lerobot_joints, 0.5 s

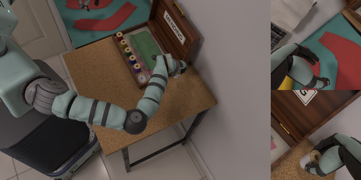R joints 52 74 -47 89 73 -67 68, 589 -419 102, 0 0 -100, 97 -26 0, 24, tips 12 20 104, 18 58 105, 3 56 104. L joints 62 50 -49 104 69 -95 89, 569 163 122, 1 0 -100, -100 0 -1, 44, tips 13 -11 104, 17 -68 105, 3 -68 105. Torso joints 235. Base. Camera 8 -716 1189, 31 31 -90, 70 -71 0
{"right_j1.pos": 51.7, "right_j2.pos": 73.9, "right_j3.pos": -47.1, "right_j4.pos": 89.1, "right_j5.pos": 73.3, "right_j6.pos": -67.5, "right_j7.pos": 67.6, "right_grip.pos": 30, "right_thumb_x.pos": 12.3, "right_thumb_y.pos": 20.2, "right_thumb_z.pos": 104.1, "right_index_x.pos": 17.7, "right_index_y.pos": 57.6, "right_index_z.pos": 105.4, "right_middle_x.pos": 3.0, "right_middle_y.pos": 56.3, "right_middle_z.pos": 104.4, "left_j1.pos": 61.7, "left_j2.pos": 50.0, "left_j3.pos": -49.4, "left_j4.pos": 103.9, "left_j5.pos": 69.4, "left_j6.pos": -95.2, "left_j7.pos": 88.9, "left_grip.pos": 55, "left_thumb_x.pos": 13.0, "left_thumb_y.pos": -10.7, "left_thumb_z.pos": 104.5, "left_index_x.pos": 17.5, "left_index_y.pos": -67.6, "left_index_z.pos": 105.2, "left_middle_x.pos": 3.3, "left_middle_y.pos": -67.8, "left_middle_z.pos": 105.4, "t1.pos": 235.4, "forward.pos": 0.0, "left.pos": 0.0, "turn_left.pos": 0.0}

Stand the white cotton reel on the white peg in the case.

{"right_j1.pos": 47.2, "right_j2.pos": 77.9, "right_j3.pos": -47.9, "right_j4.pos": 115.8, "right_j5.pos": 67.6, "right_j6.pos": -79.8, "right_j7.pos": 93.0, "right_grip.pos": 12, "right_thumb_x.pos": 14.3, "right_thumb_y.pos": 36.2, "right_thumb_z.pos": 99.6, "right_index_x.pos": 17.3, "right_index_y.pos": 46.4, "right_index_z.pos": 102.1, "right_middle_x.pos": 3.2, "right_middle_y.pos": 52.6, "right_middle_z.pos": 103.2, "left_j1.pos": 61.7, "left_j2.pos": 50.0, "left_j3.pos": -49.4, "left_j4.pos": 103.8, "left_j5.pos": 69.4, "left_j6.pos": -95.1, "left_j7.pos": 88.9, "left_grip.pos": 55, "left_thumb_x.pos": 13.1, "left_thumb_y.pos": -10.5, "left_thumb_z.pos": 104.5, "left_index_x.pos": 17.4, "left_index_y.pos": -67.8, "left_index_z.pos": 105.2, "left_middle_x.pos": 3.4, "left_middle_y.pos": -67.9, "left_middle_z.pos": 105.3, "t1.pos": 235.4, "forward.pos": 0.1, "left.pos": 0.0, "turn_left.pos": 0.0}
